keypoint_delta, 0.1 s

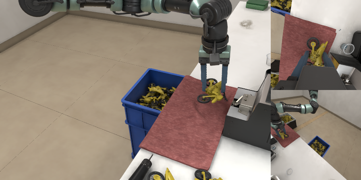R 192 505 621, 7 100 -1, 94 -7 -33, 44. Camera 1314, -6 62 78, 100 9 0

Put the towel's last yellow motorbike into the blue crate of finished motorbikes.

R486470529505499497494501501
